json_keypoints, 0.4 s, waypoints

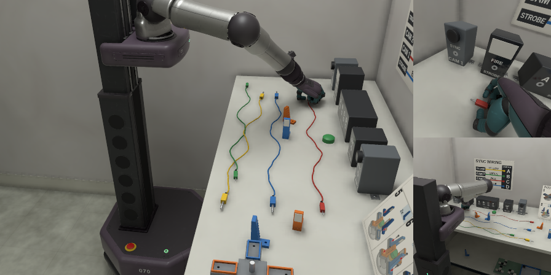R 622 201 -4, 0 39 -92, 100 0 0, 15, tips 17 26 106, 17 68 108, 6 44 74, -10 40 66, -22 39 60. Base. Camera 478 -1340 718, -16 85 -51, 99 17 -3
{"arm": {"points": [622.4, 154.2, 106.9, 604.4, 200.9, -3.5, 639.6, 201.1, -3.6], "thumb": [17.0, 25.6, 106.2], "index": [17.1, 68.0, 107.5], "middle": [6.5, 43.6, 74.1], "ring": [-10.0, 40.3, 65.9], "little": [-21.6, 39.0, 59.7]}, "base": [0.0, 0.0, 0.000]}

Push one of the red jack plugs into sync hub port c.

{"arm": {"points": [622.1, 153.9, 107.9, 608.5, 200.6, -2.6, 635.1, 200.8, -2.6], "thumb": [17.4, 29.9, 106.3], "index": [18.0, 59.3, 107.5], "middle": [6.9, 43.7, 74.2], "ring": [-10.2, 39.7, 66.0], "little": [-20.8, 38.6, 59.4]}, "base": [-1.0, -0.3, -0.001]}
